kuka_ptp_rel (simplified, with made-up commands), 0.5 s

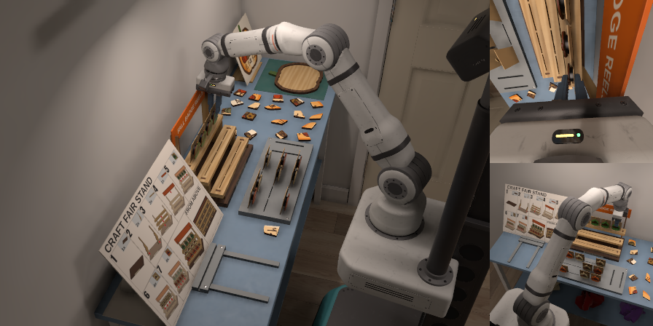R joints 12 37 77 1 62 -110, 686 -135 971, 8 0 -100, 99 13 8, 12. Torso joints 440. Camera 1 1181 2010, 31 -69 -65, -92 -40 -1

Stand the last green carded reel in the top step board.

PTP_REL {A1 -0.01, A2 -0.17, A3 0.27, A4 0.04, A5 -0.24, A6 -0.05}
GRIP(25.6)
